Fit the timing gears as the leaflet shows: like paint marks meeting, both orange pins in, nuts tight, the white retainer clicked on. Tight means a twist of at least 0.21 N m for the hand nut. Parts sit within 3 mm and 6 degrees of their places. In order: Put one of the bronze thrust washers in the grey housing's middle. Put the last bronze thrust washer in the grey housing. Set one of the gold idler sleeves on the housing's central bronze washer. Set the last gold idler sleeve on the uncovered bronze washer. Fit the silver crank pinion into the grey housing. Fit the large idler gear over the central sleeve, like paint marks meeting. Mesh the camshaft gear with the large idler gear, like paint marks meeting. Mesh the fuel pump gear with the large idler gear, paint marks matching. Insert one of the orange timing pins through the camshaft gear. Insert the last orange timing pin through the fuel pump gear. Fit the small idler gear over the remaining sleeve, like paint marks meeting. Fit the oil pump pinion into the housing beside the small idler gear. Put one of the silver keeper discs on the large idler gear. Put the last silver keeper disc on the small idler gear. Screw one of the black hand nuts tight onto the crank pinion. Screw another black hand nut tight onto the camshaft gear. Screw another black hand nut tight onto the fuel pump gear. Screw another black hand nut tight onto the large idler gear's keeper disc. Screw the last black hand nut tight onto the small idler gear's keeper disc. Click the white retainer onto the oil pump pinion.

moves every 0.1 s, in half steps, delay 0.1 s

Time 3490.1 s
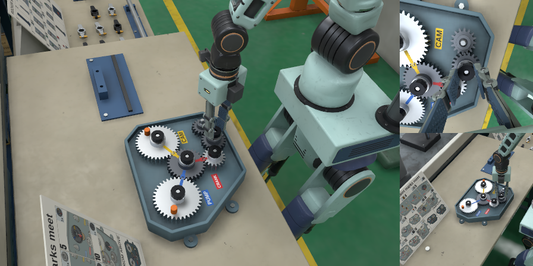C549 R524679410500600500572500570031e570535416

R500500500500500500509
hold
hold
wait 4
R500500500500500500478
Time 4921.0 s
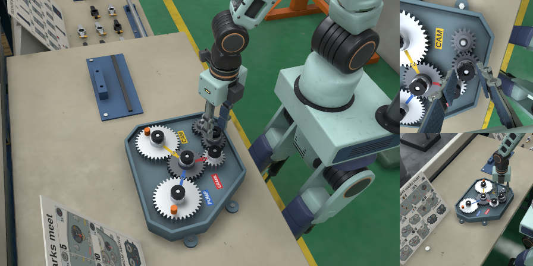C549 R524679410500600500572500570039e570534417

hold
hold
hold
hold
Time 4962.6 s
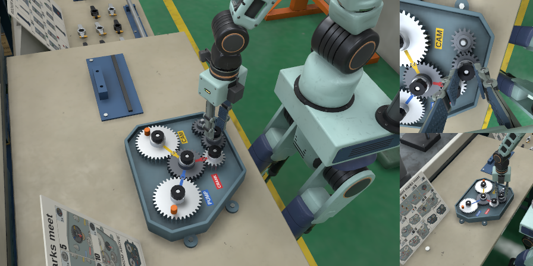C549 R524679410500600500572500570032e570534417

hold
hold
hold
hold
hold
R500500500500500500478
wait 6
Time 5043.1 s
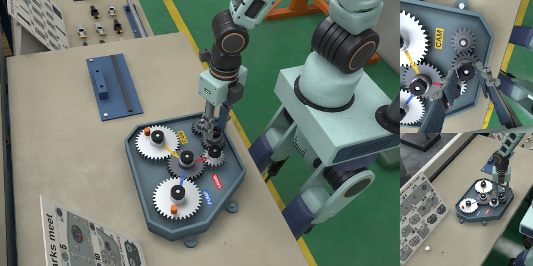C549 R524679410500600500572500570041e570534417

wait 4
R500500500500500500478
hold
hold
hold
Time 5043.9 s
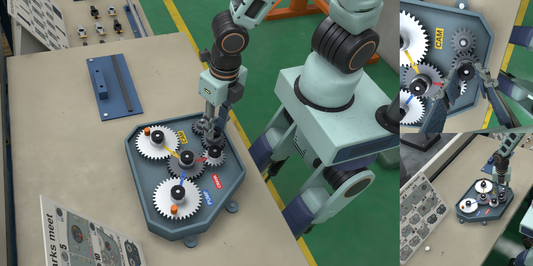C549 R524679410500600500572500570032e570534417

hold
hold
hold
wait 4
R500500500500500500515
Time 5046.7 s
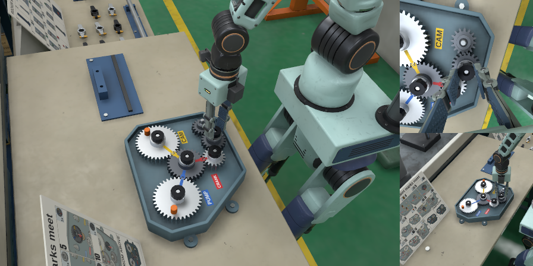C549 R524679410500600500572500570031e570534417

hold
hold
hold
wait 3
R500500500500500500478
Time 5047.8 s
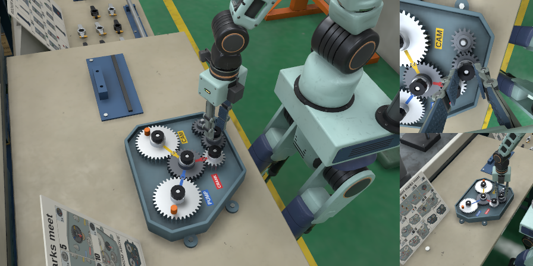C549 R524679410500600500572500570032e570534417

hold
hold
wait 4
R500500500500500500515
R500500500500500500509
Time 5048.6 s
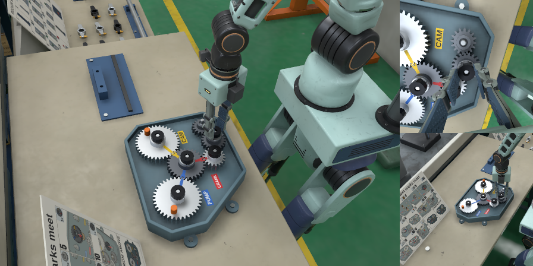C549 R524679410500600500572500570031e570534417

hold
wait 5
R500500500500500500478
hold
hold
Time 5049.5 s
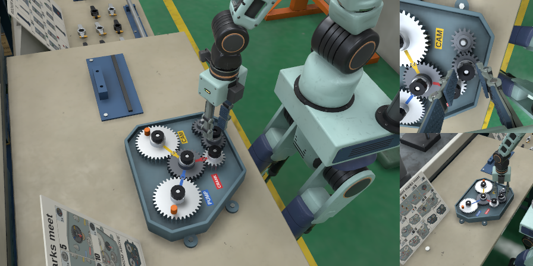C549 R524679410500600500572500570040e570534417

hold
hold
hold
hold
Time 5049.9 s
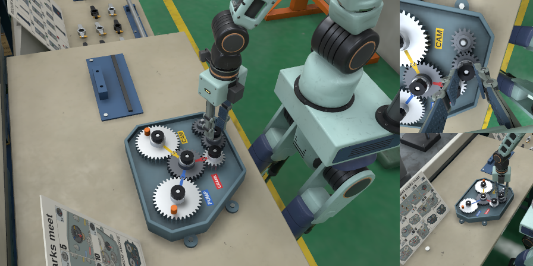C549 R524679410500600500572500570032e570534417

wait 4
R500500500500500500515
R500500500500500500509
hold
hold
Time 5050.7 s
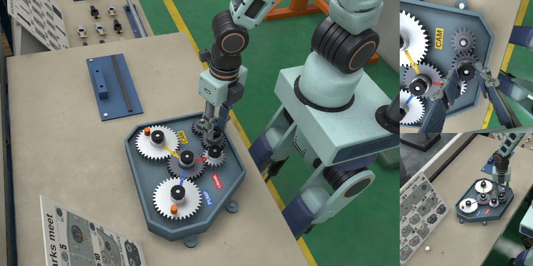C549 R524679410500600500572500570041e570534417

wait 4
R500500500500500500478
hold
hold
hold
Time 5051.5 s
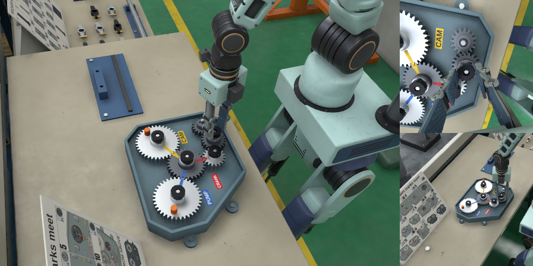C549 R524679410500600500572500570032e570534417

hold
hold
hold
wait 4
R500500500500500500515
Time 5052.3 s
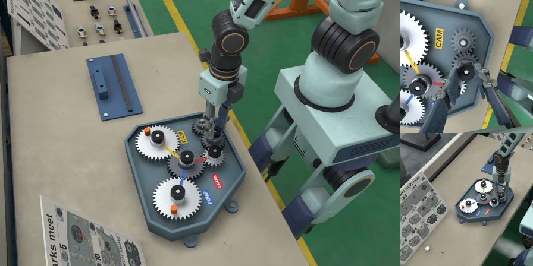C549 R524679410500600500572500570031e570534417

R500500500500500500509
hold
hold
hold
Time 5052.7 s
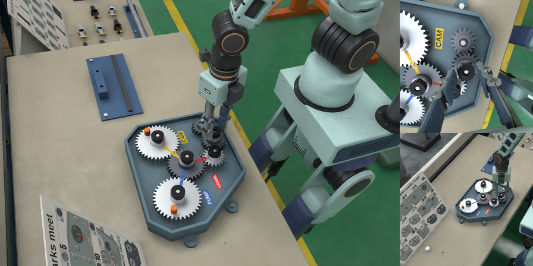C549 R524679410500600500572500570041e570534417

hold
hold
hold
R500500500500500500478
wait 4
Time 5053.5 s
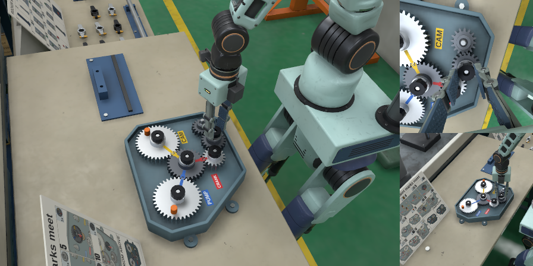C549 R524679410500600500572500570032e570534417

hold
hold
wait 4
R500500500500500500515
R500500500500500500509
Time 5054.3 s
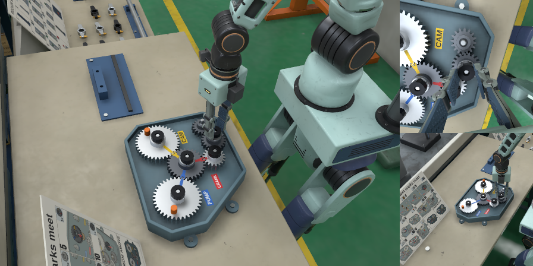C549 R524679410500600500572500570031e570534417

hold
hold
hold
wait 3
R500500500500500500478
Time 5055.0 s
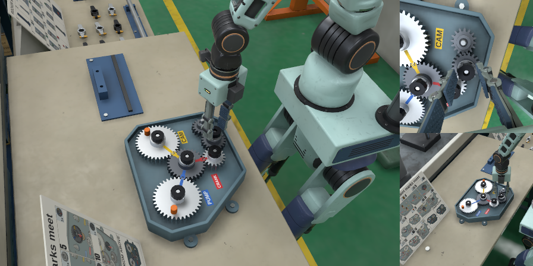C549 R524679410500600500572500570041e570534417

hold
hold
hold
hold
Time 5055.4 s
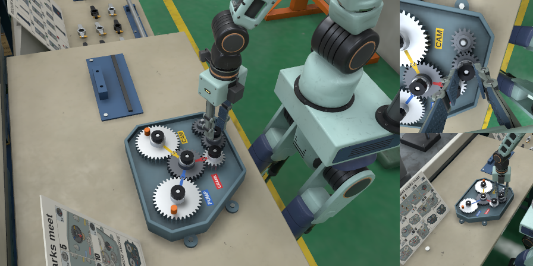C549 R524679410500600500572500570032e570534417

hold
hold
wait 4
R500500500500500500515
R500500500500500500509
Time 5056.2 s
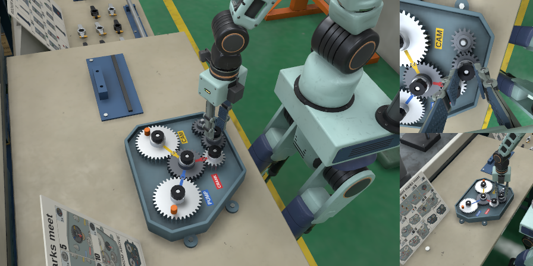C549 R524679410500600500572500570031e570534417

hold
hold
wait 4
R500500500500500500478
hold
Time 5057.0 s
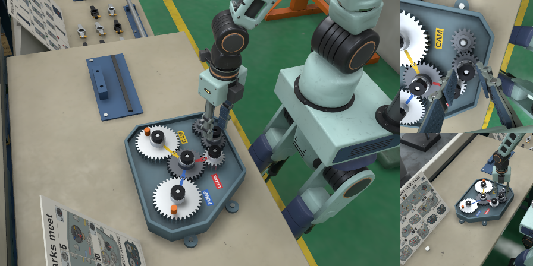C549 R524679410500600500572500570040e570534417

hold
hold
hold
hold
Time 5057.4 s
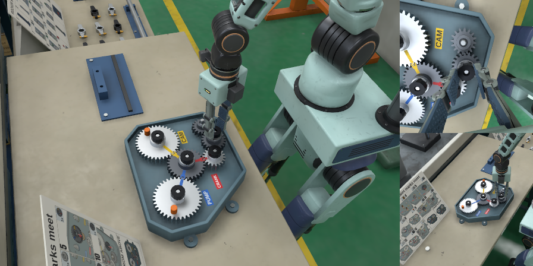C549 R524679410500600500572500570032e570534417

hold
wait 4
R500500500500500500514
R500500500500500500509
hold
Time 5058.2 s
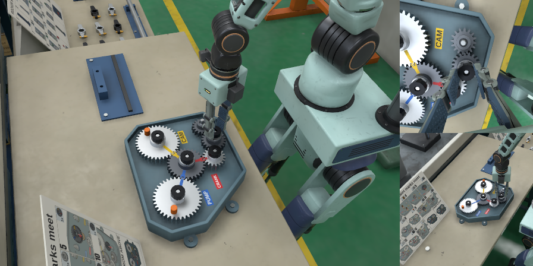C549 R524679410500600500572500570034e570534417

hold
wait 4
R500500500500500500478
hold
hold
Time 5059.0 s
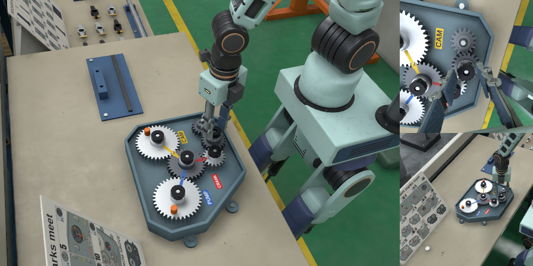C549 R524679410500600500572500570040e570534417

hold
hold
hold
hold
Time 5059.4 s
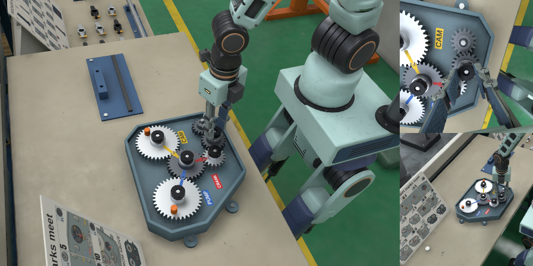C549 R524679410500600500572500570032e570534417

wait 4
R500500500500500500515
R500500500500500500509
hold
hold
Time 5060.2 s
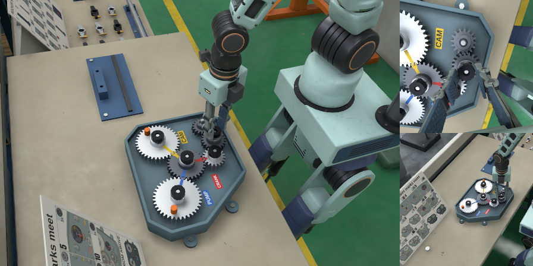C549 R524679410500600500572500570039e570534417

hold
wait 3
R500500500500500500478
hold
hold
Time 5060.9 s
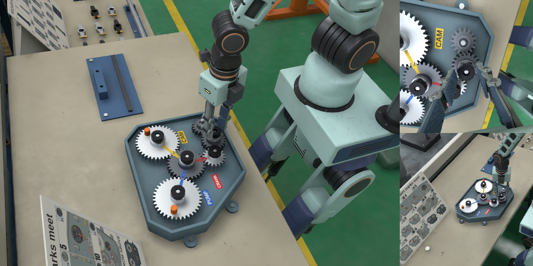C549 R524679410500600500572500570037e570534417

hold
hold
hold
hold
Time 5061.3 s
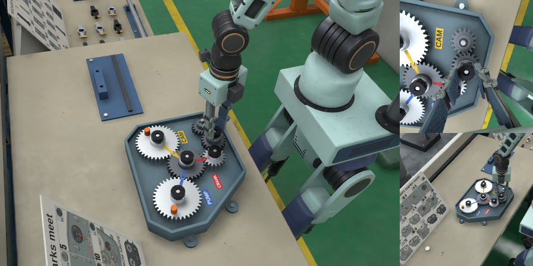C549 R524679410500600500572500570031e570534417

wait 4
R500500500500500500514
R500500500500500500509
hold
hold
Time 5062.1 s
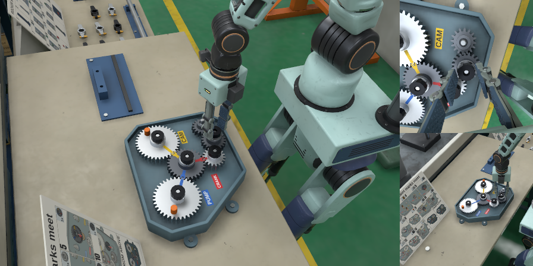C549 R524679410500600500572500570041e570534417

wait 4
R500500500500500500478
hold
hold
hold
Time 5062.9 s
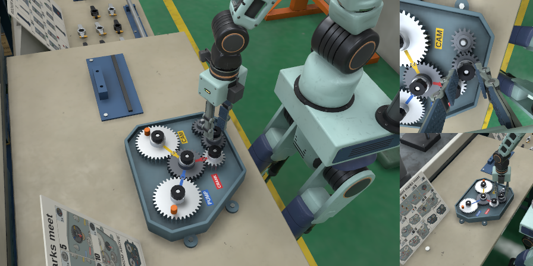C549 R524679410500600500572500570033e570534417

hold
hold
hold
hold
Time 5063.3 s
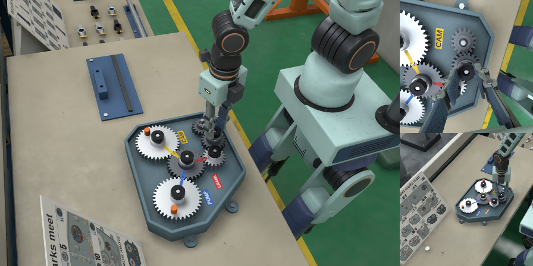C549 R524679410500600500572500570031e570534417

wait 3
R500500500500500500515
R500500500500500500509
hold
hold
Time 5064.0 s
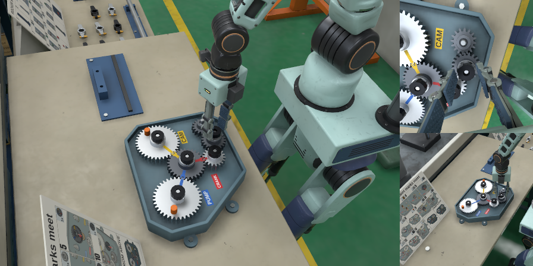C549 R524679410500600500572500570041e570534417

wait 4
R500500500500500500478
hold
hold
hold
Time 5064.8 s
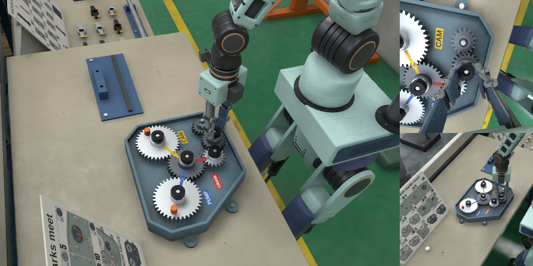C549 R524679410500600500572500570032e570534417

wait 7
R500500500500500500515
R500500500500500500509
hold
hold
hold
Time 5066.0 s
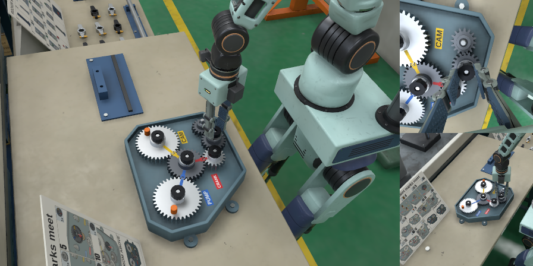C549 R524679410500600500572500570031e570534417

hold
hold
hold
hold
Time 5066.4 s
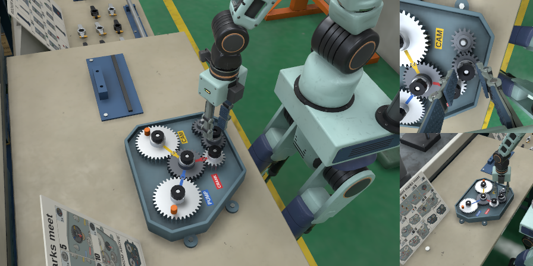C549 R524679410500600500572500570041e570534417

hold
hold
hold
R500500500500500500478
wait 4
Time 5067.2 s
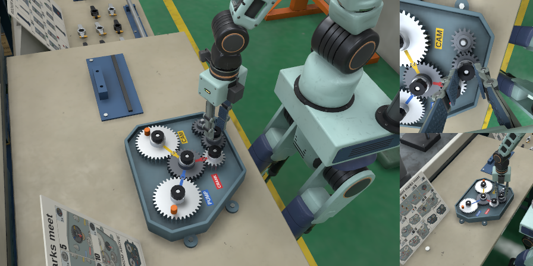C549 R524679410500600500572500570032e570534417

hold
hold
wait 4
R500500500500500500515
R500500500500500500509
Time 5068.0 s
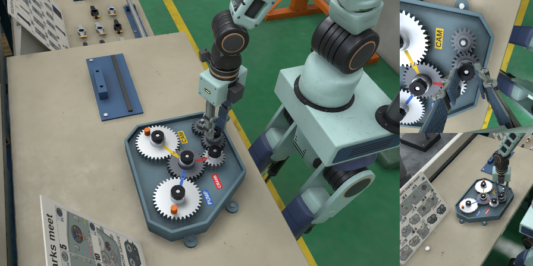C549 R524679410500600500572500570031e570534417

hold
hold
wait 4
R500500500500500500478
hold
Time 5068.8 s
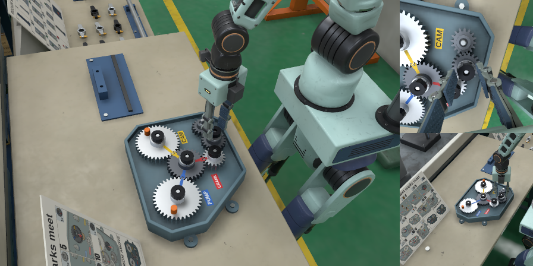C549 R524679410500600500572500570040e570534417

hold
hold
hold
hold
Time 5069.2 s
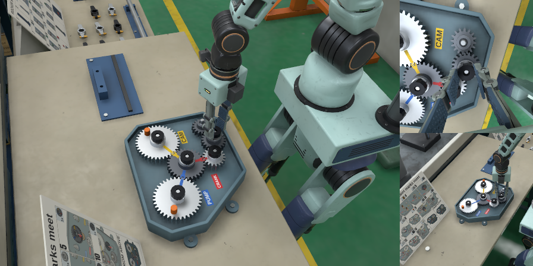C549 R524679410500600500572500570032e570534417

hold
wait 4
R500500500500500500514
R500500500500500500509
hold
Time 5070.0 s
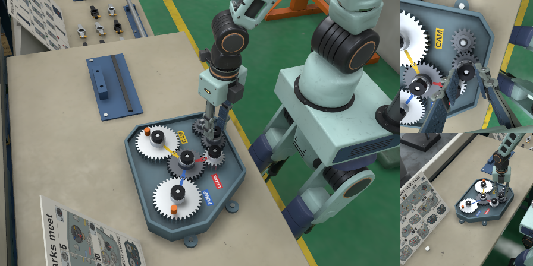C549 R524679410500600500572500570038e570534417

hold
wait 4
R500500500500500500478
hold
hold
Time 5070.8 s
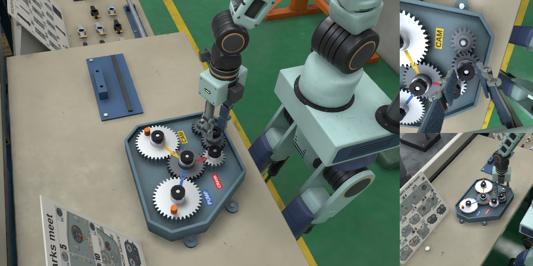C549 R524679410500600500572500570039e570534417

hold
hold
hold
hold
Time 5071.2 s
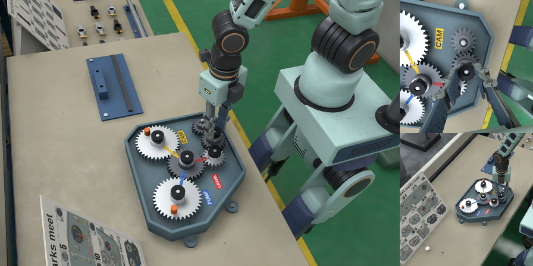C549 R524679410500600500572500570031e570534417

hold
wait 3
R500500500500500500514
R500500500500500500509
hold
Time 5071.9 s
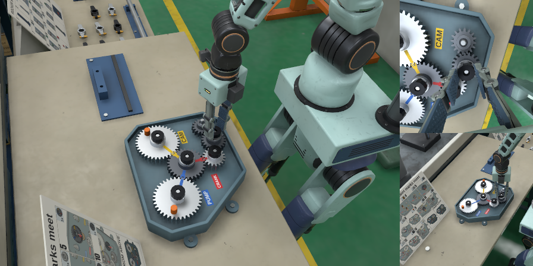C549 R524679410500600500572500570037e570534417

hold
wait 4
R500500500500500500478
hold
hold
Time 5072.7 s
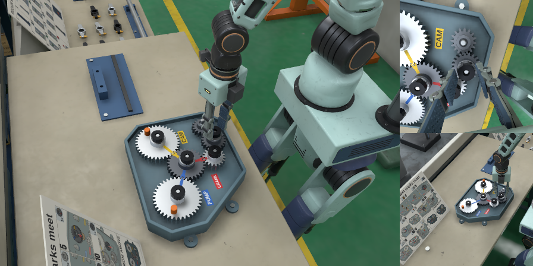C549 R524679410500600500572500570035e570534417

hold
hold
hold
hold
